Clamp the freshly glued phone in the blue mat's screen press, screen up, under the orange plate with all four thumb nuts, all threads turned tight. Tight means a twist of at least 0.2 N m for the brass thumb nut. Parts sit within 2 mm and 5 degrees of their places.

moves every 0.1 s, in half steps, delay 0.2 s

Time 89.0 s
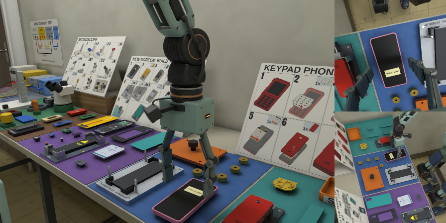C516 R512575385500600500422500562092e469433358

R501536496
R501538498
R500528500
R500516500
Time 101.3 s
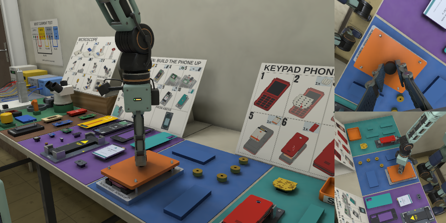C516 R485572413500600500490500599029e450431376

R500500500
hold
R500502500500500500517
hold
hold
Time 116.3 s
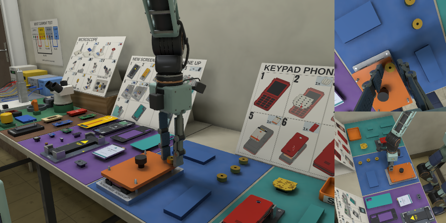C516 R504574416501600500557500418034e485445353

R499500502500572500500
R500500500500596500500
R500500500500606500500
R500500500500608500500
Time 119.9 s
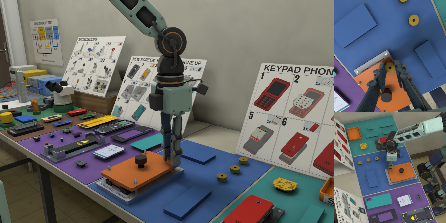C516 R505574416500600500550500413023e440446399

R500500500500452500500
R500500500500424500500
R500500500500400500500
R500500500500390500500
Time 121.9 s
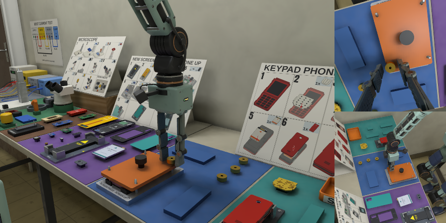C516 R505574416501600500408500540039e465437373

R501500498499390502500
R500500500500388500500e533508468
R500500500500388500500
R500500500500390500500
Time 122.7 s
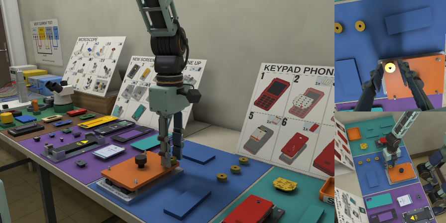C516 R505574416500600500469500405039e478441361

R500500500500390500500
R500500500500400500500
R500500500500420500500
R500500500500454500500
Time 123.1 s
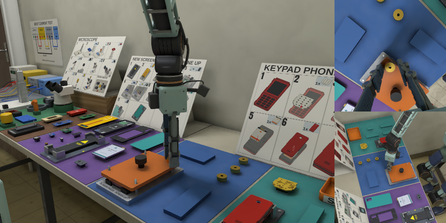C516 R505574416500600500537500407039e484444355

R500500500500484500500
hold
hold
R500500500500522500461
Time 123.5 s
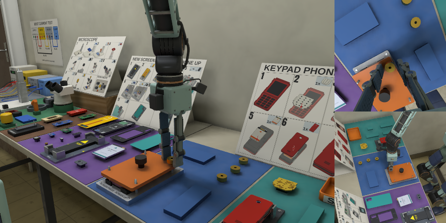C516 R505574416500600500556500417039e485445353

R500502500500546500500
R499500502500574500500
R500500500500596500500
R500500500500606500500
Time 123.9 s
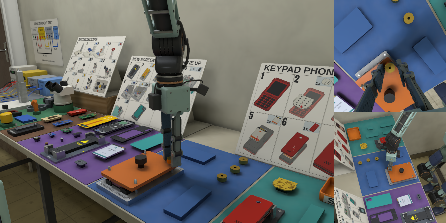C516 R504574416500600500517500402025e483444356

R500500500500608500500
R500500500500608500500
R500500500498608499500
R500498500498608499500
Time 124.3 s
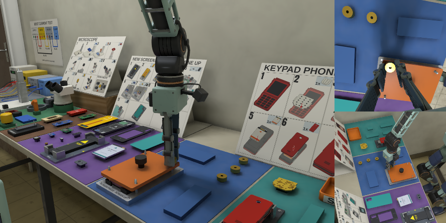C516 R504574416500600500449500414024e477440361

R501498498498606499500
R501498498498606499500
R501498498498608499500
R501498498498606499500
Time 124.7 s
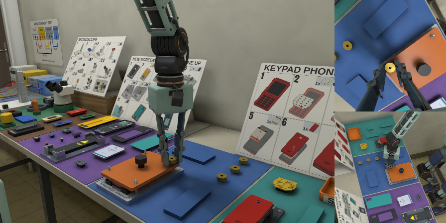C516 R505574416500600500401500487024e471438367

R501498498498608499500
R499498497498606499500
R498498499500606500500
R498498499500610500500
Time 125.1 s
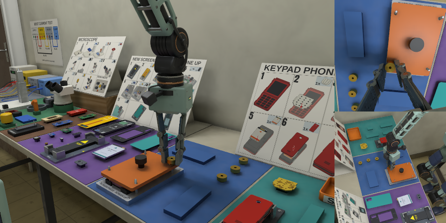C516 R505574416500600500416500554024e466437373

R498498499498608499500
R498498499498606499500
R498500499500606500500
R498500499500606500500
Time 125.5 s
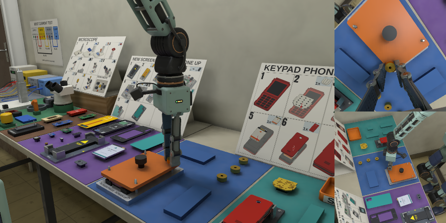C516 R505574416500600500491500600024e460437379

R498500499498608499500
R498500499498608499500
R500500500499606502500
R500500500499608502500
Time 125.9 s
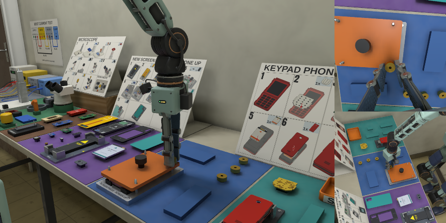C516 R505574416500600500566500576024e454438385

R500500500498606499500
R500500500498606499500
R500500500500606500500
R500500500500608500500
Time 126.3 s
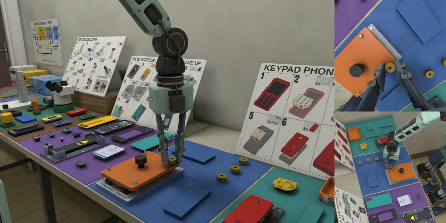C516 R505574416500600500600500505024e449441390

R500500500498606499500
R500500500497606501500
R500500500500604500500
R500500500500580500500
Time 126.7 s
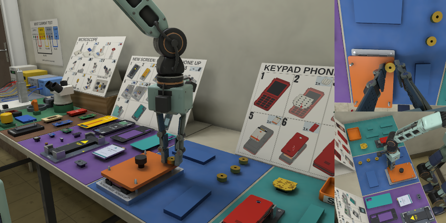C516 R505574416500600500580500440024e443444397

R500500500498552499500
R500500500498528499500
hold
hold
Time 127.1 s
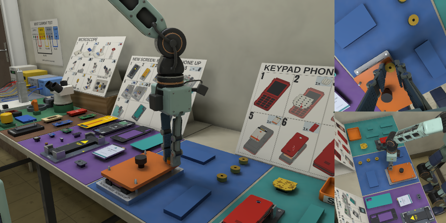C516 R505574416500600500546500411024e439447400

R500500500500478500514
R500500500500452500500
R500500500500422500500
R500500500500400500500
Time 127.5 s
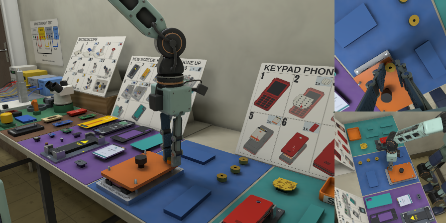C516 R505574416500600500566500424039e441446399

R500498500500390500500
R500498500500388500500
R502500501500390500500
R500500500502390501500
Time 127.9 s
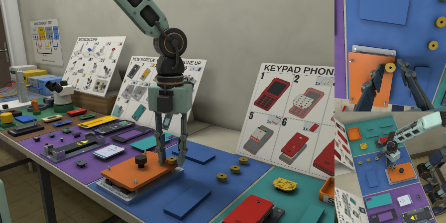C516 R505574416500600500599500487039e446442393

R500500500502388501500
R501500498500388500500
R500500500500388500500
R500498500500390500500
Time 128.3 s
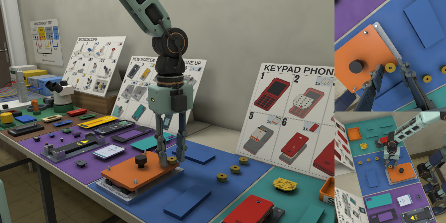C516 R505574416500600500569500572039e452439387

R500500500500392500500
R500500500502390501500
R500500500501388503500
R501500498499390502500
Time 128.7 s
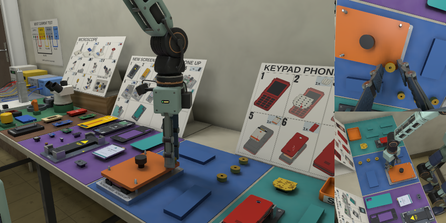C516 R505574416500600500494500600039e458438381

R500500500500388500500
R500500500500390500500
R498500499500390500500
R498500499500390500500
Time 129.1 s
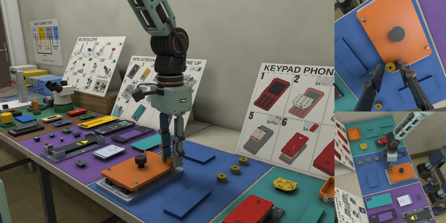C516 R505574416500600500422500562039e464437375

R500500500500390500500
R500500500499390502500
R500500500499388502500
R500500500502390501500
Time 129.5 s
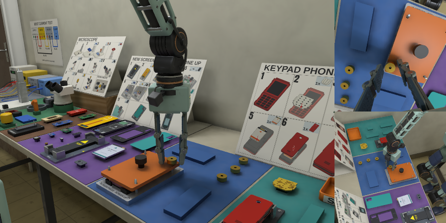C516 R504574416500600500400500494039e469438369

R500500500502388501500e532510464
R500500500500390500500
R500500500500388500500
R500500500500388500500
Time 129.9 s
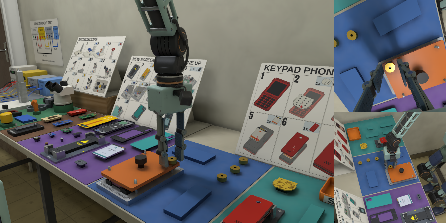C516 R504574416500600500437500422039e476440363

R501502498500402500500
R500502500500420500500
R499500502500454500500
hold
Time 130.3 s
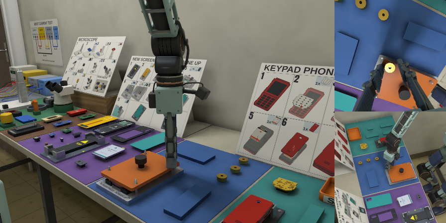C516 R504574416501600500509500400039e481443358

R500500500500498500500
hold
R500500500500504500461
R500500500500522500500
R500500500500546500500
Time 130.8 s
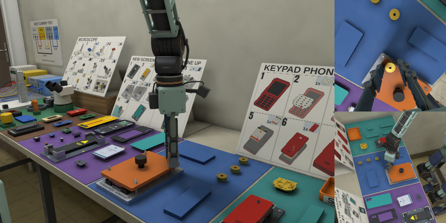C516 R504574416501600500512500401039e481443357

R500500500500574500500
R500500500500598500500
R500500500500610500500
R500500500500612500500
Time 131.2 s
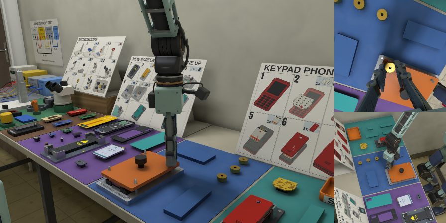C516 R504574416500600500461500408023e478441361

R500500500500610500500
R500500500500612500500
R501500498500612500500
R501500498500612500500
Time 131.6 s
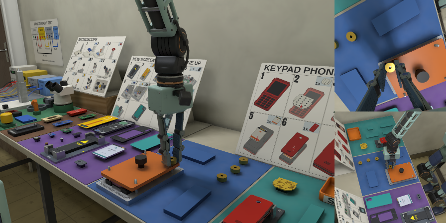C516 R505574416500600500405500468023e472439367

R500500500498610499500
R500500500498612499500
R500500500498612499500
R500500500498610499500
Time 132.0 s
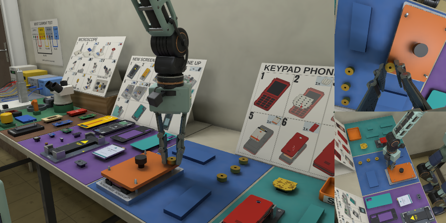C516 R505574416500600500413500549023e466438373

R500500500498610499500
R500500500498612499500
R500500500498612499500
R500500500498610499500
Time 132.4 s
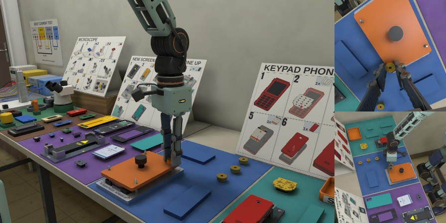C516 R505574416500600500467500595023e460438379

R500500500498610499500
R500500500498610499500
R500500500498612499500
R500500500498612499500
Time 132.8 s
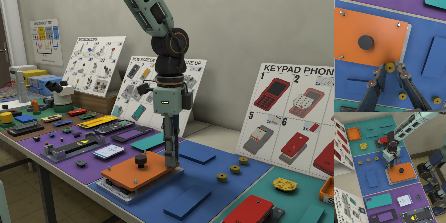C516 R505574416500600500548500588023e454439384

R500500500497610501500
R500500500497612501500
R500500500498610499500
R500500500500612500500
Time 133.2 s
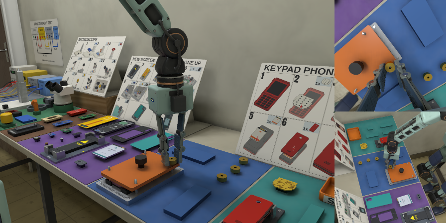C516 R505574416500600500599500514023e448441391

R500500500500610500500
R500500500498606499500
R500500500498582499500
R500500500500554500500
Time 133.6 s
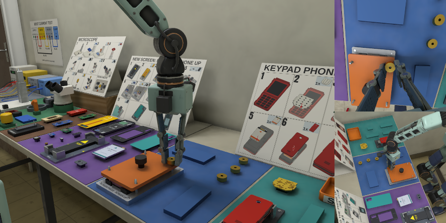C516 R505574416500600500578500437023e442444397

R500500500500526500500
hold
hold
R500500500500500500516
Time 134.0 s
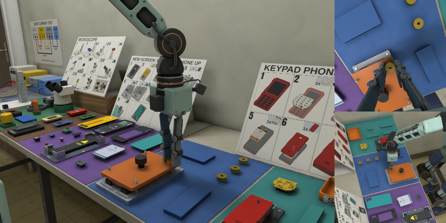C516 R505574416500600500559500419023e440446399

hold
hold
hold
hold
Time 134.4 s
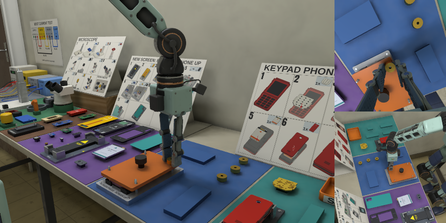C516 R505574416500600500559500419039e440446399

hold
R500486500500496500500
R503472499500488500500
R514468496500460500500
R527476494500428500505
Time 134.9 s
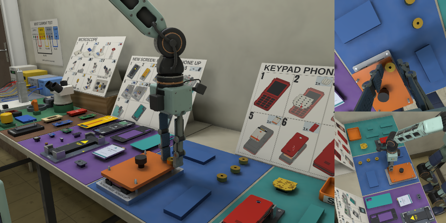C516 R505572416500600500561500421039e440444397

R536486492500412500500
R536494492500404500500
R534498492500404500500
R534500492500402500500
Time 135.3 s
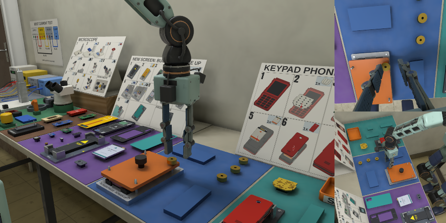C516 R511568414500600500596500471044e447441392

R532502493500404500500
R529504494500404500500
R527506494502404501500
R528508492502402501500
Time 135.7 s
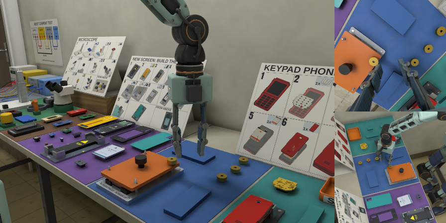C516 R517568413500600500594500534044e456441387

R530508493500404500500
R527510494500404500500
R529512494502402501500
R530512493502404501500
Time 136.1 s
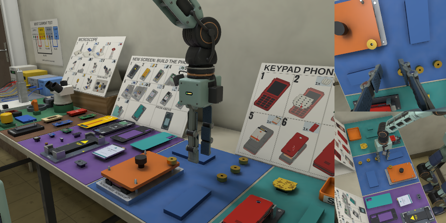C516 R524570411500600499547501588044e465443382

R532514493501404498500
R534518492501406498500
R536524492502418501500
R534528492502438501500
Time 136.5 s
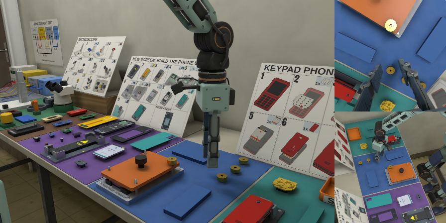C516 R531573410500600500468500595044e473446376

R520520496500462500500
hold
hold
hold
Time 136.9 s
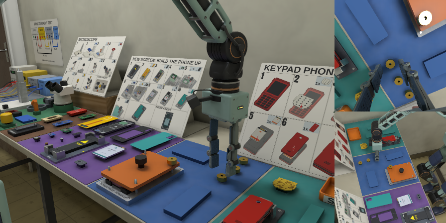C516 R536577409500600500441500581044e479450374

R500514500
R500528500
R500532500
R500524500
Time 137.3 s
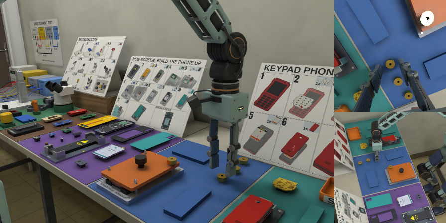C516 R536579409500600500442500581044e480451375

R500512500
hold
hold
R500500500500500500460
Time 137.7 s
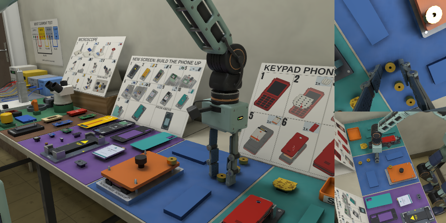C516 R536584409500600500442500581044e481453375

R500500500500500500460
R500500500500500500460
R500500500500500500462
hold
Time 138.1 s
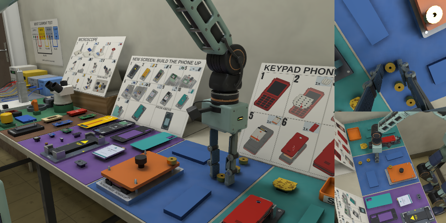C516 R536584409500600500442500581026e481453375

hold
hold
hold
R498484499
R494468500500496500500
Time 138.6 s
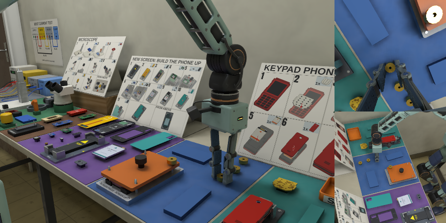C516 R536584409500600500442500581025e481453375

R477458501500482500500
R458458501500460500500
R443458501500432500500
R437462501500408500500
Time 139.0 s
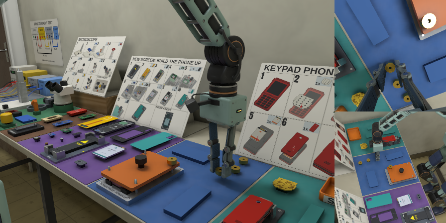C516 R532577409500600500434500575025e477446372

R439468502499400502500
R443472501499396502500
R448480500499398502500
R447486502499398502500
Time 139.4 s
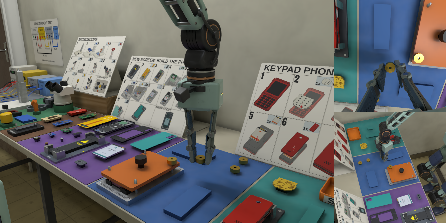C516 R519569409501600500402501517025e471437365

R447490502499396502500
R448492500500396500500
R450494499500398500500
R449494501499398502500
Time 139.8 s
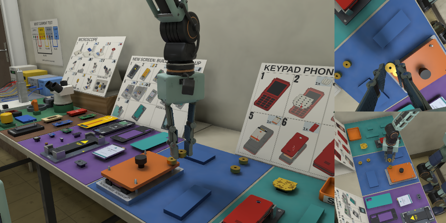C516 R506566409501600500424501436025e469433359

R451496501499398502500
R449498501499398502500
R448500500500398500500
R448500500500398500500
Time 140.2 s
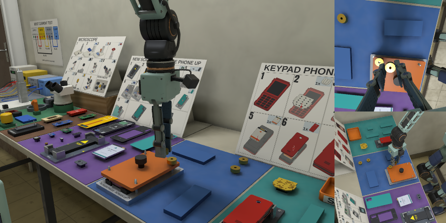C516 R495565410500600500490500400025e469432354

R447500502499398502500
R445500502499398502500
R439500502499398502500
R433502500499398502500
